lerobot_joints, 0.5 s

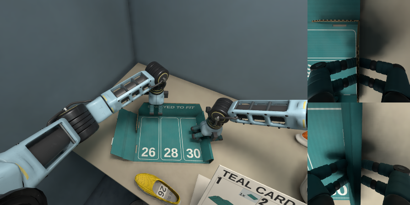R joints 87 35 -126 93 -95 53 -36, 448 -174 5, 0 0 -100, 13 -99 0, 22, tips 19 -27 111, 19 11 109, -19 11 109, -19 -27 111. L joints 52 9 -55 65 -136 94 49, 533 63 65, 0 0 -100, 99 12 0, 0, tips 19 6 106, 19 -7 107, -19 -7 107, -19 6 106. Torso joints 810. Base. Head 9 52. Camera 125 12 643, 61 9 -79, 15 -99 0
{"right_j1.pos": 87.2, "right_j2.pos": 34.8, "right_j3.pos": -125.8, "right_j4.pos": 93.4, "right_j5.pos": -95.4, "right_j6.pos": 52.6, "right_j7.pos": -36.4, "right_grip.pos": 19, "right_thumb_x.pos": 18.6, "right_thumb_y.pos": -26.7, "right_thumb_z.pos": 110.9, "right_index_x.pos": 18.6, "right_index_y.pos": 11.2, "right_index_z.pos": 109.3, "right_middle_x.pos": -18.6, "right_middle_y.pos": 10.6, "right_middle_z.pos": 109.2, "right_ring_x.pos": -18.6, "right_ring_y.pos": -27.2, "right_ring_z.pos": 111.4, "left_j1.pos": 51.6, "left_j2.pos": 8.6, "left_j3.pos": -55.2, "left_j4.pos": 65.2, "left_j5.pos": -135.8, "left_j6.pos": 94.5, "left_j7.pos": 49.2, "left_grip.pos": 0, "left_thumb_x.pos": 18.5, "left_thumb_y.pos": 5.6, "left_thumb_z.pos": 106.0, "left_index_x.pos": 18.6, "left_index_y.pos": -7.0, "left_index_z.pos": 106.7, "left_middle_x.pos": -18.6, "left_middle_y.pos": -6.7, "left_middle_z.pos": 106.5, "left_ring_x.pos": -18.6, "left_ring_y.pos": 5.9, "left_ring_z.pos": 105.9, "t1.pos": 810.1, "forward.pos": 0.0, "left.pos": 0.0, "turn_left.pos": 0.0, "pan.pos": 8.7, "tilt.pos": 52.1}

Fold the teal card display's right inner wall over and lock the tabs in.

{"right_j1.pos": 86.9, "right_j2.pos": 35.2, "right_j3.pos": -126.0, "right_j4.pos": 92.6, "right_j5.pos": -95.3, "right_j6.pos": 52.5, "right_j7.pos": -37.3, "right_grip.pos": 0, "right_thumb_x.pos": 18.6, "right_thumb_y.pos": -7.9, "right_thumb_z.pos": 99.2, "right_index_x.pos": 18.6, "right_index_y.pos": -9.8, "right_index_z.pos": 89.4, "right_middle_x.pos": -18.6, "right_middle_y.pos": -10.2, "right_middle_z.pos": 89.4, "right_ring_x.pos": -18.6, "right_ring_y.pos": -0.3, "right_ring_z.pos": 92.5, "left_j1.pos": 51.2, "left_j2.pos": 8.5, "left_j3.pos": -55.4, "left_j4.pos": 64.2, "left_j5.pos": -135.9, "left_j6.pos": 93.6, "left_j7.pos": 48.8, "left_grip.pos": 0, "left_thumb_x.pos": 18.5, "left_thumb_y.pos": -3.1, "left_thumb_z.pos": 100.5, "left_index_x.pos": 18.6, "left_index_y.pos": 5.1, "left_index_z.pos": 98.0, "left_middle_x.pos": -18.6, "left_middle_y.pos": 6.3, "left_middle_z.pos": 97.7, "left_ring_x.pos": -18.6, "left_ring_y.pos": -5.2, "left_ring_z.pos": 97.9, "t1.pos": 809.3, "forward.pos": 0.0, "left.pos": 0.0, "turn_left.pos": 0.0, "pan.pos": 8.7, "tilt.pos": 52.1}
